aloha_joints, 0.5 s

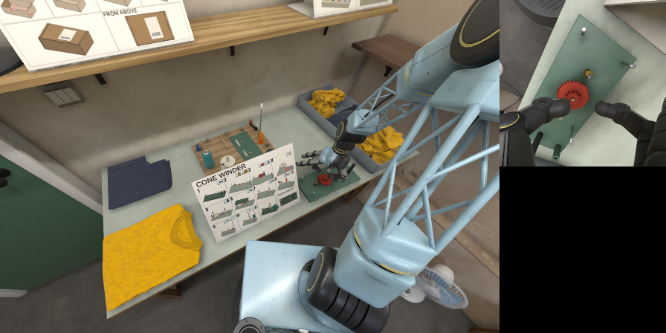R joints 24 25 13 130 -8 26 -65, 538 -100 861, 2 3 -100, 51 86 3, 34, tips 0 -30 158, 30 125 157, 0 28 160, -30 124 157. Torso joints 453. Base. Camera 13 210 1595, 59 5 -81, 9 -100 0
[0.425, 0.428, 0.229, 2.262, -0.142, 0.456, -1.129, 0.22, 0.000, -0.030, 0.158, 0.030, 0.125, 0.157, 0.000, 0.028, 0.160, -0.030, 0.124, 0.157, 0.453, 0.000, 0.000, 0.000]

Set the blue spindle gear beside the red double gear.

[0.411, 0.392, 0.253, 2.269, -0.118, 0.487, -1.113, 0.23, 0.000, -0.030, 0.158, 0.030, 0.124, 0.157, 0.000, 0.028, 0.160, -0.030, 0.124, 0.157, 0.453, 0.000, 0.000, 0.000]
